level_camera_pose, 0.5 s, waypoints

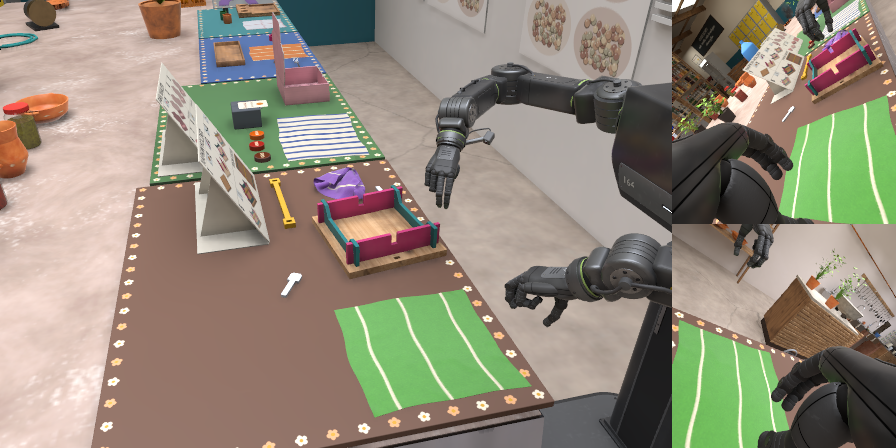R 226 619 1104, -7 98 -17, -37 -18 -91, 26, tips 12 20 105, 20 59 106, 6 59 106, -8 34 56, -18 33 50. L 308 619 730, -13 98 12, 73 18 -66, 44, tips 13 -11 105, 20 -67 105, 5 -68 105, -8 -34 55, -19 -34 49. Base. Camera 851, -1 52 85, 100 2 0
R557655526493598483463482409026t500500500i500500500m500500500r500500500l500500500 L577655432487598512573518434044t500500500i500500500m500500500r500500500l500500500 B500500500

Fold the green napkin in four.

R534688508498600498418497442050t500488499i500512500m500512500r500500499 L555682440496600502598505480050t500503500i500497500m500497500r500500499l500500499
